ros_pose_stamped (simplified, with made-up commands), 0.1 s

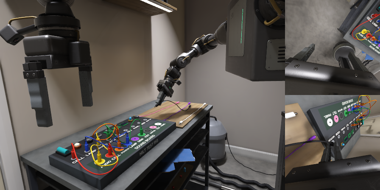R 450 -309 125, 34 62 -71, 34 62 71, 11. L 490 400 285, 0 0 -100, 0 -100 0, 110. Base. Camera 276 676 364, 26 -95 -19, -97 -25 -5
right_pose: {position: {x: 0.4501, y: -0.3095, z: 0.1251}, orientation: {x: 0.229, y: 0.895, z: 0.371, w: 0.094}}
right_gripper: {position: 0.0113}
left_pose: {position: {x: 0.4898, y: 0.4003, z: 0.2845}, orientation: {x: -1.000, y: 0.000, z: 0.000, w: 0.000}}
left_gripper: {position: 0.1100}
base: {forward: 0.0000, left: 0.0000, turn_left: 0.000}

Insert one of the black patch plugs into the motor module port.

right_pose: {position: {x: 0.4678, y: -0.3000, z: 0.1292}, orientation: {x: 0.379, y: 0.850, z: 0.365, w: 0.044}}
right_gripper: {position: 0.0004}
left_pose: {position: {x: 0.4900, y: 0.4007, z: 0.2843}, orientation: {x: -1.000, y: 0.000, z: 0.000, w: 0.000}}
